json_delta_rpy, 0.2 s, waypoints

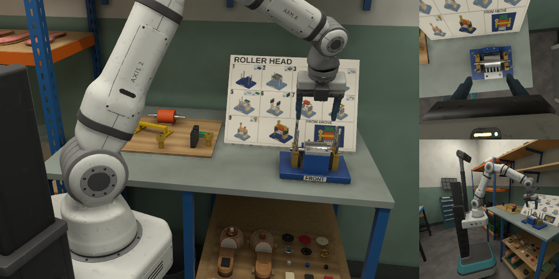R 534 -331 190, 32 6 -94, 27 -96 3, 78. Base. Camera -446 -480 547, 83 38 -41, 42 -91 1

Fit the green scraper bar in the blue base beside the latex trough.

{"arm": {"position": {"x": 2.1, "y": 51.9, "z": -3.2}, "rotation": {"roll": -5.0, "pitch": 0.5, "yaw": -1.5}}, "base": {"forward": 0.1, "left": 0.0, "turn_left": 0.0}}
